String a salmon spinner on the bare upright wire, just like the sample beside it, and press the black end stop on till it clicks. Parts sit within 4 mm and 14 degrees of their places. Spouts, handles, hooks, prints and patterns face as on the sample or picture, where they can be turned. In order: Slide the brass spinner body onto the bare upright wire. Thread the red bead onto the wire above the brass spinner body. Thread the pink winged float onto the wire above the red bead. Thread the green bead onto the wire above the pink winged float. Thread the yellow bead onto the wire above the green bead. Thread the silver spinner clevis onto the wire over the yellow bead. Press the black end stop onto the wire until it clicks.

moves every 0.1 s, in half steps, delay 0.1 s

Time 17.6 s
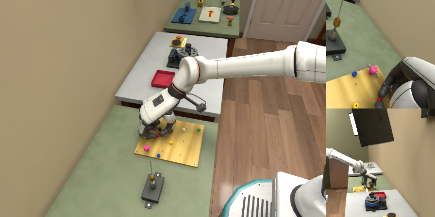C545 R491661374500600500404500473000t524550655i526579658m509562605r486557594l470555585e603563335

Rt500500499i500498499
Rt500502499i500497498m500500498r500500498l501501499
Rt500503498i500497497m500499495r500500496l501501496
Rt501505499i501496498r500500496
Rm500500495r500500496l501500496
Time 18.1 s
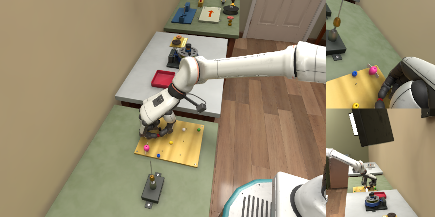C545 R491661374500600500404500473000t524550654i526577656m509561601r486557590l470556581e603563335

R502488499t501504499m500500495r500500496l501501497
R501476498i500496498r500500496l501501497
R501458490m500500496r500501496l500501497
R500444477m500500496r500501496l500501497
R499432452500504500500
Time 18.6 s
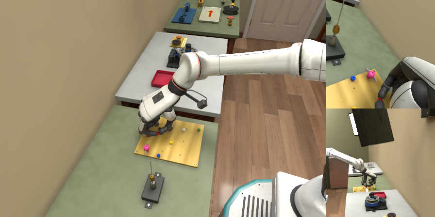C545 R491655373500600500404500473000t525551655i526578657m509562595r486557585l470557577e605562334

R498428429500510500500m500501497r499501497l500501497
R497430416500512500500
R496430413500514500500
R496432412500516500500m500501499r500502499
R496434412500516500500
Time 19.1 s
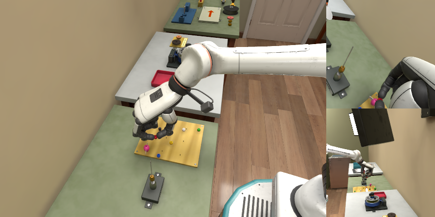C545 R490636352500600500401500483000t525551655i526578657m509563592r486558582l469559574e615559324

R496434412498514499500
R496436413498514499500
R495442417500510500500
R497454424500506500500
R500484450498504499500
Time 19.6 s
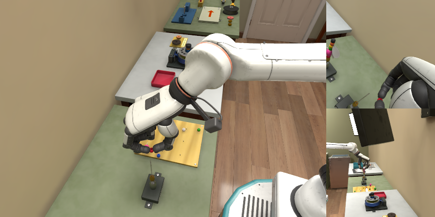C545 R489619327500600501400500496000t525551655i526578657m509563591r486560581l469559574e624557319

R499506473
R500510492
hold
hold
R502500501
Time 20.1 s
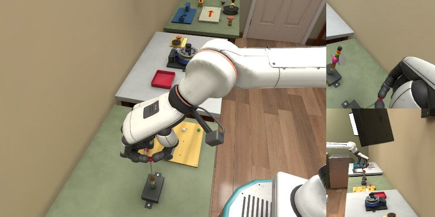C545 R489620323500600500400500497000t525551655i526578657m509563591r486560581l469559574e624557319

hold
R500502500
R498504501
R499506502
R501506502
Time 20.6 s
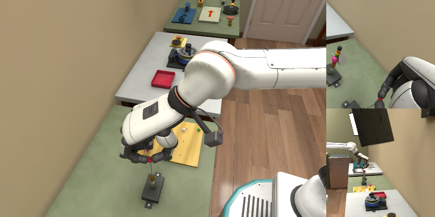C545 R488621323500600500400500497000t525551655i526578657m509563591r486560581l469559574e624557319

R502506501
R502506501
hold
hold
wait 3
R501500502
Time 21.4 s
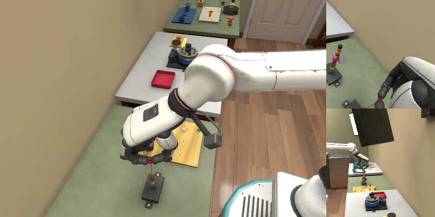C545 R489622323500600500400500497000t525551655i526578657m509563591r486560581l469559574e624557319

hold
hold
hold
R502510501
R502524501
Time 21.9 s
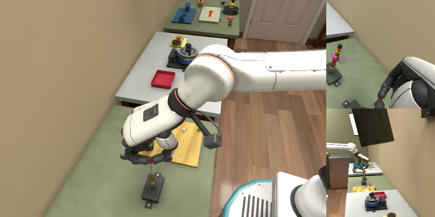C545 R489623323500600500400500497000t525551655i526578657m509563591r486560581l469559574e624557319

R500542500
R500552500
R502558501
R502552501
R502538501
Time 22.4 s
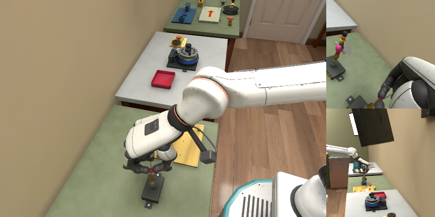C545 R488637323501600500400501497000t525551655i526577657m509563591r486560581l469559574e622558319

R501524502
R501510502
R502502501
hold
hold
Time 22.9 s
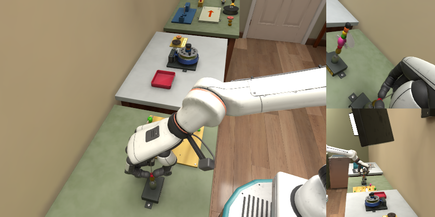C545 R488641323500600500400500497000t525551655i526577657m509563591r486560581l469559574e622558319

R502500501t500502499i500498499
Rt501500500i500499500
R502502501t500499500i500501500
Rt500498500i500502500
Rt500498500i500503500
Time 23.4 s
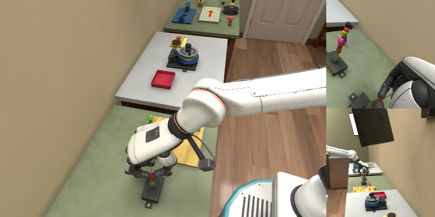C545 R489641323500600500400500497000t525549655i526578657m509563591r486560581l469559574e622558319

R500494500t500497500i500503500
R500484500t500492500i499510500m500499505r500498503l500499502
R502470501t499489500i498513499m500500508r500498506l500499505
R502448501t499493500m500500509r500499505l500498504
R501430504m500500508r500499503l501497505
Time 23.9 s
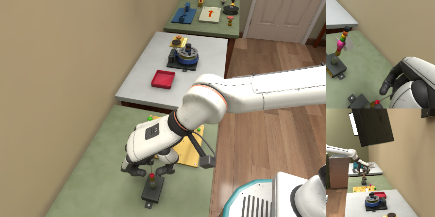C545 R488637323500600500400500497016t524540655i525590657m509563597r486558585l469557577e622558319

R498430520t500501500m500499506r500500503l501498505
R495444538m500500503l501498504
R489488559500502500500m500500502r500500503l501500503
R487534575m500500502r500500503l501500502
R487560582r500500503
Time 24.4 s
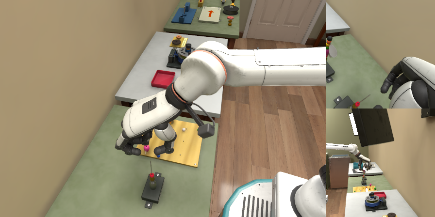C545 R486627335500600500400500497017t524540655i524594656m509562604r486557591l470555583e620558320

R488564578r500500503l500501502
R489566576l500501501
R490566570502502501500
R491564560
R493558546
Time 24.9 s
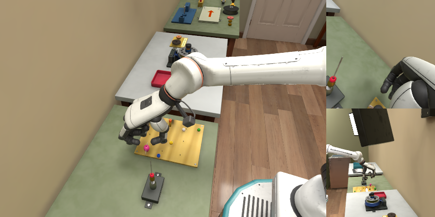C545 R483644354501600500400501498017t524540655i524594656m509562605r486557593l470556585e611559325

R497544526
R502532509
R502514501
R502504501
hold
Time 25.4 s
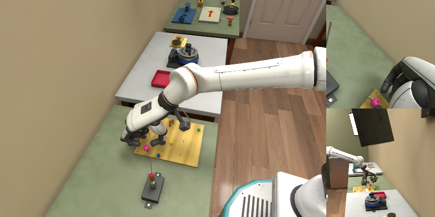C545 R482653359500600500400500498017t524540655i524594656m509562605r486557593l470556585e606561327

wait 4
R501496498
hold
hold
hold
R502510501t500505500i500495500
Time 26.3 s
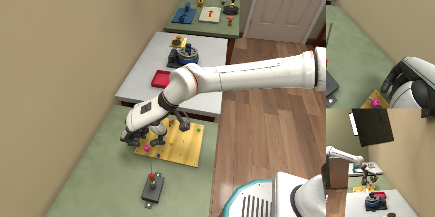C545 R481653358500600500400500498017t524540655i524594656m509562605r486557593l470556585e607561327

R504520501
R504524501
R502522499t500502500i501495500
R500518500i501495500
R500510500t500501500i501495500
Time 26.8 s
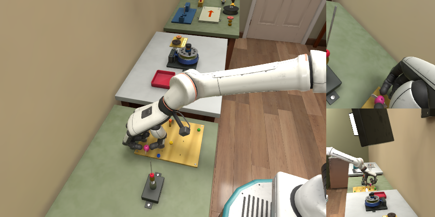C545 R482658358500600500400500498009t524545655i525588657m509562605r486557593l470556585e605561328

Rt500503500i500495500
Rt500504500i500498500
Rt500501499i500499499m500500499l500500499
Rt501502498i501497498m500500495r500500496l500500496
Rl501500496
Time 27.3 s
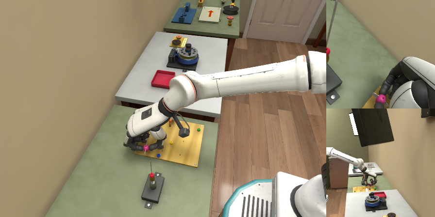C545 R482659358500600500400500498006t524546655i525585657m509562605r486557593l470556584e605561328

Rt500504499i500495499m500500495r500500496l501501496
R502496501i500496499m500500495r500500496l501501496
R502490501r500500496
R502478501m500500496r499501496l500501497
R502462499m500500496r499501496l500501497
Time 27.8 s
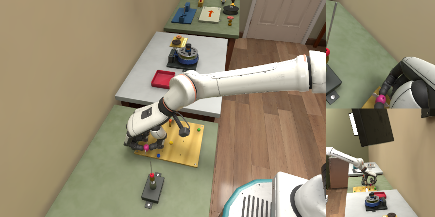C545 R482657358500600500400500498005t524546655i525583657m509562596r486557586l470557578e606561328

R502446499
R502428494500502500500m500501497r500501497l500501497
R504414485500504500500
R509412463500508500500
R512422443500510500500m500500499r500502499
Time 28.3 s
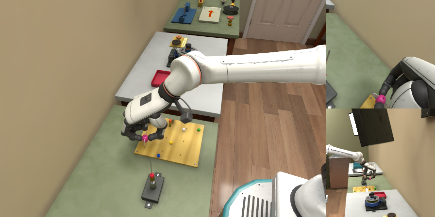C545 R482638354500600500400500502006t524546655i525583657m509563592r486559582l469558574e612559324

R516430430500510500500
R518436422500512500500
R519440420499512498500
R517442420499510498500
R515450427500508500500
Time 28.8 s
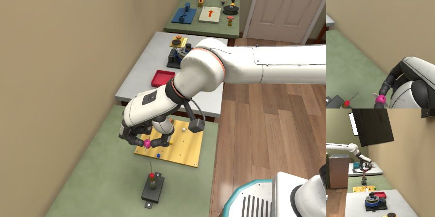C545 R487621333500600500401500513006t524546655i525583657m509563591r486560581l469558574e623557319

R514462437
R510488459499502498500
R506510479
R504514493
hold
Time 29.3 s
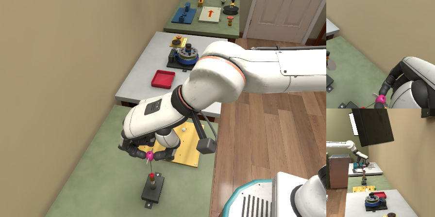C545 R489618323500600500401500515006t524546655i525583657m509563591r486560581l469558574e626557319

R501498502
hold
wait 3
R499500502
hold
hold
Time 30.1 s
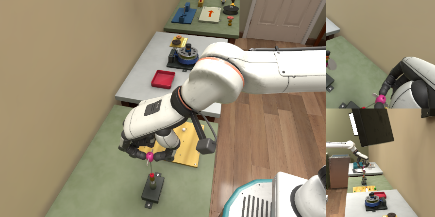C545 R489618324500600500401500515006t524546655i525583657m509563591r486560581l469558574e625557319

hold
R502500501
R502504501
R502506501
R500506500
R502504501
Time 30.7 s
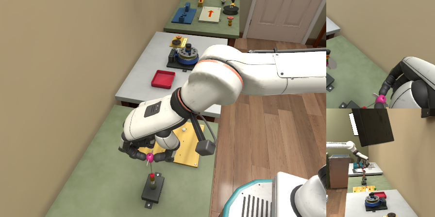C545 R489620324500600500401500515006t524546655i525583657m509563591r486560581l469558574e625557319

R502506501
R502504501
hold
hold
hold
R502508501
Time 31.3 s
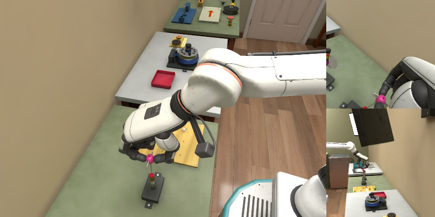C545 R489621324500600500401500515006t524546655i525583657m509563591r486560581l469558574e625557319

R502520501
R502536501
R502544501
R502546501
R502542501
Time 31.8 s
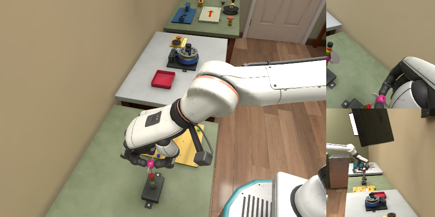C545 R489629323501600500401501515006t524546655i525583657m509563591r486560581l469558574e625557319

R499532502
R499520502
R502508501
hold
hold
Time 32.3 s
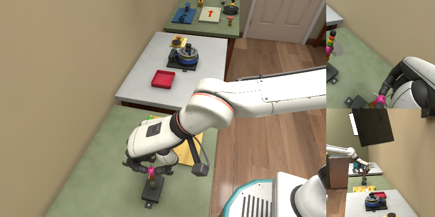C545 R489636323500600500401500515006t524546655i525583657m509563591r486560581l469558574e624557319

R502500501t501503499
R502502501t500501500i500499500
R502502501t500499500i500501500
Rt500498500
Rt500498500i500502500
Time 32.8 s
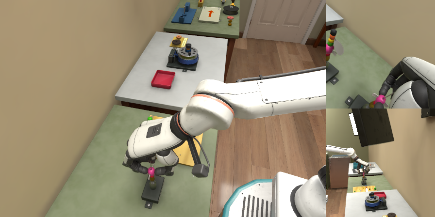C545 R489636323500600500401500515007t524545655i525584657m509563591r486560581l469558574e624557319

Rt500497500i500503500
R501494502t500496500i500504500
R501490502t500498500i499505500m500499505r500499503l501498503
R502480501t500500499m500499508l501497504
R502466501t500501500m500499510r500498509l501498508
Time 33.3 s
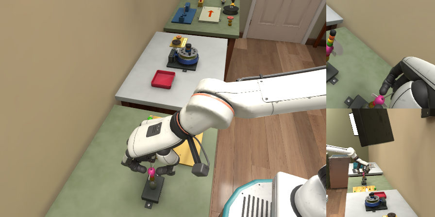C545 R489636324500600500401500515013t524541655i525589657m509563592r486560582l469558574e624557319

R501444502t500501500m499500508
R506430508500502500500i500500499m499500506r499500505l500500505
R527448535500506500500r500500503
R550482564500508500500r500500503l500500502
R560516580500512500500l501500502
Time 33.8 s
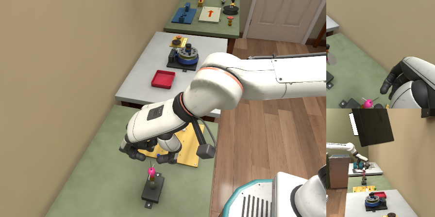C545 R491623327500600500402500517013t524542655i524591657m509561604r486558591l469556583e628557318

R560534580500514500500i500499500r500499502
R560546580501516498500
R559546577501516498500
R560548580501516498500
R559546577502518499500
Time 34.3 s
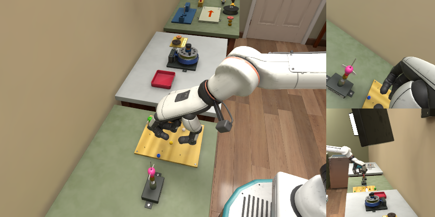C545 R507631348500600499405500530013t524542655i524591657m509561605r486557594l470556585e639558315

R559546577502518499500
R559546577502516499500
R559548577502514499500
R558550575502514499500
R550552566502510499500
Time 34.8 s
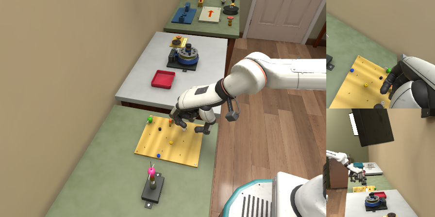C545 R522644369499600499410500544013t524542655i524591657m509561605r486557594l470556585e643559310

R541552553502506499500
R524546532
R511536513
R503520503
R502506501
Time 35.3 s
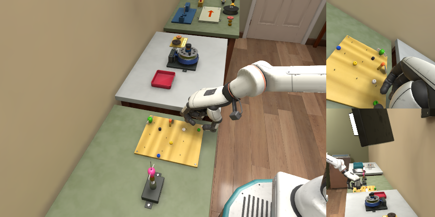C545 R531657381500600499413500548013t524542655i524591657m509561605r486557594l470556585e639558310

hold
hold
R500506500t500503500i500497500
R500512500t500505500i500495500
R500514500i501495500
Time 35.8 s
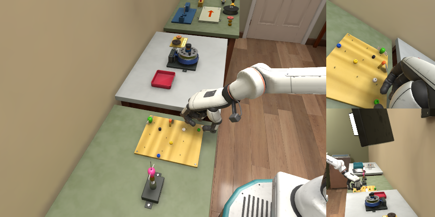C545 R531658381500600500413500549011t524544655i525590657m509561605r486557594l470556585e639558310

R500512500t500503500i501494500
R500510500t500502500i501494500
R500506500t500502500i500494500
Rt500503500i500494500
Rt500504500i500494500
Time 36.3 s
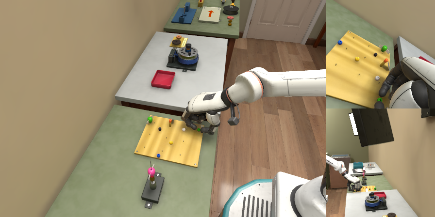C545 R531661381500600500413500549003t524548655i526583657m509561605r486557594l470556585e638558311

Ri501494499
R502500501t500499500i500498499
Rt501501498i501497497m500501500r500500499l500500499
Rt501503497i501496497m500500496r500500496l500500496
R500498500m500500495l501500496
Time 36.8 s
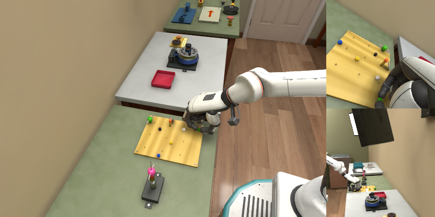C545 R531661381500600500413500549000t525550655i526579656m509562604r486557593l470556584e638558311

R500490500t500504499r500500496l501501496
R501478498i500497499m500500495r500500496l501501496
R496462493m500500496r500500496
R486450483m500500496r500501496l500501497
R471444463500498500500m500500496r500501496l500501497
